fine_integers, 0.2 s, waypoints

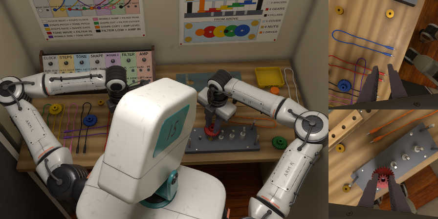R 465 -73 108, 0 0 -100, -43 -90 0, 26. L 359 220 148, 0 0 -100, -70 -71 0, 23. Base. Camera -210 -135 1178, 54 20 -82, 30 -95 -3
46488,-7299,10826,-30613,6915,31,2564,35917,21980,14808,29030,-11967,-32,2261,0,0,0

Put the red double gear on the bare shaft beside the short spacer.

46485,-7297,10226,-30621,6902,-5,3,35916,21983,14813,29029,-11966,-32,2261,-7,-2,1
